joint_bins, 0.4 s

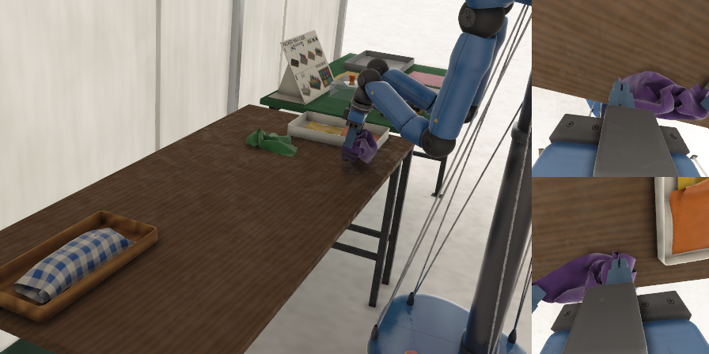R joints -11 -1 116 -2 -105 12, 444 -154 923, 17 0 -99, -4 -100 -1, 2. L joints -32 3 111 -6 -106 34, 426 26 925, 17 0 -99, 7 -100 1, 2. Torso joints 742. Base. Camera -43 1965 1632, 33 -86 -40, -92 -39 7

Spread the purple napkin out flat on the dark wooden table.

128 127 128 128 129 128 11 128 127 127 128 129 128 15 134 128 128 128
